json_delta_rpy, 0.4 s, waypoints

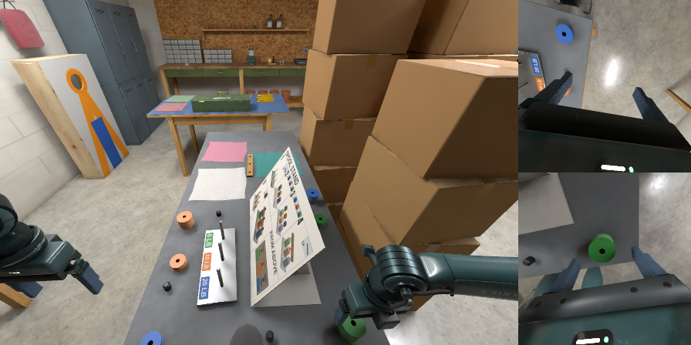R 280 -244 882, 1 1 -100, 4 -100 -1, 93. L 324 373 994, 0 0 -100, 0 100 0, 110. Base. Head -3 35. Camera 117 -4 1411, 81 -4 -58, -5 -100 0

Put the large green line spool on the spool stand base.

{"right": {"position": {"x": -3.2, "y": 2.0, "z": -45.3}, "rotation": {"roll": -0.4, "pitch": -0.4, "yaw": -0.1}, "grip": 0.77}, "left": {"position": {"x": 0.0, "y": -0.2, "z": 0.1}}, "base": {"forward": 0.1, "left": 0.1, "turn_left": 0.0}}
